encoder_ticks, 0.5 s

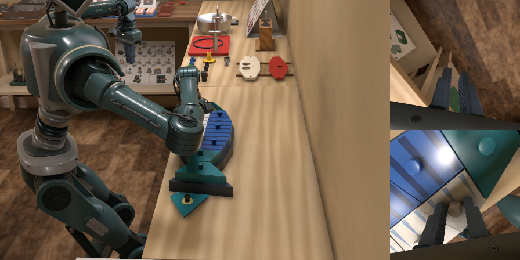R joints 59 55 -67 129 -106 98 127, 341 -201 76, 0 0 -100, -84 -54 0, 27. L joints 77 84 -65 134 -83 100 -109, 306 323 182, 0 1 -100, -36 93 0, 12. Torso joints 364. Base. Camera -176 -1565 847, 32 83 -45, 92 -38 -4
2719,2675,1284,3520,848,3166,3491,27,2928,3003,1308,3570,1108,3186,810,12,364,0,0,2048

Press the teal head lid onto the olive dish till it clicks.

2748,2697,1314,3541,900,3193,3467,27,2928,3003,1308,3570,1108,3186,811,12,364,0,0,2048
